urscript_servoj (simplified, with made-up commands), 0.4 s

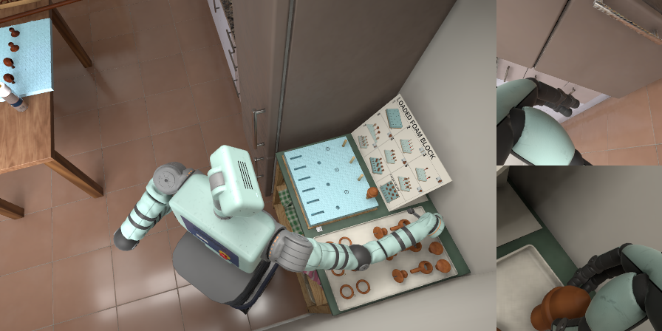R joints 32 43 26 58 46 -77 20, 523 -632 891, 0 0 -100, 87 -49 0, 31, tips 13 18 104, 20 60 105, 6 62 105. L joints -57 17 0 109 6 0 -6, 83 383 693, 17 29 -94, -98 8 -16, 81, tips 13 10 103, 18 -89 104, 3 -90 105. Torso joints 286. Base. Camera -155 -249 2216, 33 26 -91, 57 -82 -3
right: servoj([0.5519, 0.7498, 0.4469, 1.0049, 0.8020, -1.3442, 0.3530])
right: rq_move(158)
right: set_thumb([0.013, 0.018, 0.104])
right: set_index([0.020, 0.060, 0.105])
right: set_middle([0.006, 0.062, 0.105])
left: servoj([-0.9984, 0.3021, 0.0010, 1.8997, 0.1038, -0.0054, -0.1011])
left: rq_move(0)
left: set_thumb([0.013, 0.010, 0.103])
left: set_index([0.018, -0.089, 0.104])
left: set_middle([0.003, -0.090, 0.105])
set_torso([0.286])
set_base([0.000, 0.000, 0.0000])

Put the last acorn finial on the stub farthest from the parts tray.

right: servoj([0.5586, 0.7580, 0.4542, 1.0301, 0.8147, -1.3887, 0.3730])
right: rq_move(205)
right: set_thumb([0.014, 0.032, 0.101])
right: set_index([0.019, 0.052, 0.103])
right: set_middle([0.006, 0.055, 0.103])
set_base([0.000, 0.000, -0.0001])
